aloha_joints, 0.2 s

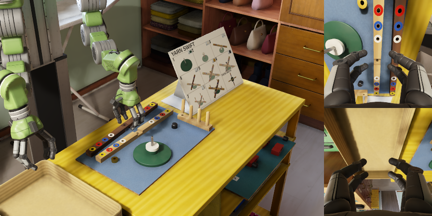R joints 32 -7 76 56 140 138 7, 527 -414 168, 34 2 -94, -7 100 0, 50, tips 18 -33 146, 18 33 147, -18 33 147, -18 -33 147. L joints -25 -2 74 40 59 -146 87, 499 -1 96, 0 0 -100, -100 -5 0, 49, tips 19 32 146, 18 -33 147, -18 -32 147, -18 32 146. Torso joints 711. Base. Camera 1481 -918 987, -56 64 -53, 75 67 1
[-0.442, -0.035, 1.296, 0.692, 1.025, -2.552, 1.521, 0.39, 0.019, 0.032, 0.146, 0.018, -0.033, 0.147, -0.018, -0.032, 0.147, -0.018, 0.032, 0.146, 0.553, -0.116, 1.322, 0.976, 2.436, 2.411, 0.121, 0.40, 0.018, -0.033, 0.146, 0.018, 0.033, 0.147, -0.018, 0.033, 0.147, -0.018, -0.033, 0.147, 0.711, 0.000, 0.000, 0.000]

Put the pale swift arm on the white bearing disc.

[-0.442, -0.032, 1.291, 0.693, 1.022, -2.549, 1.519, 0.39, 0.019, 0.032, 0.146, 0.018, -0.033, 0.147, -0.018, -0.032, 0.147, -0.018, 0.033, 0.146, 0.553, -0.117, 1.322, 0.976, 2.436, 2.411, 0.121, 0.40, 0.018, -0.033, 0.146, 0.018, 0.033, 0.147, -0.018, 0.033, 0.147, -0.018, -0.033, 0.147, 0.711, 0.000, 0.000, 0.000]
